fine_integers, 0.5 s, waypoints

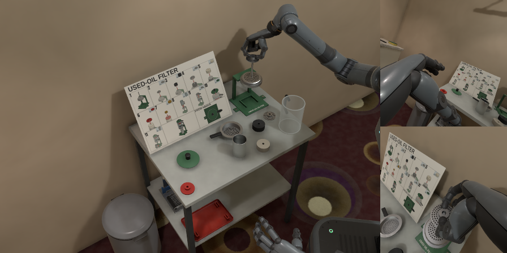R 573 -451 987, 12 41 -90, 90 -42 -7, 7, tips 18 29 108, 25 60 109, 6 45 64, -14 42 57. L 455 295 921, 23 -92 -31, -92 -10 -38, 96, tips 17 13 122, 29 -106 123, 6 -107 125, -18 -107 121. Base. Camera 558 924 1978, 15 -69 -71, -99 -16 -6
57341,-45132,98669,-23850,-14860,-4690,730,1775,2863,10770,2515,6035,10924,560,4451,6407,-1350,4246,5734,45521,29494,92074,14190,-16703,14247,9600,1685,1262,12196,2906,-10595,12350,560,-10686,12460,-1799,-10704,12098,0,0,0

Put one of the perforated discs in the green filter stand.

57374,-45106,94154,-23855,-14858,-4686,0,1888,3331,10616,2516,5444,10626,560,4450,6417,-1352,4243,5743,45521,29512,92068,14190,-16696,14253,9600,1683,1261,12196,2905,-10594,12350,560,-10685,12460,-1800,-10705,12098,0,0,0
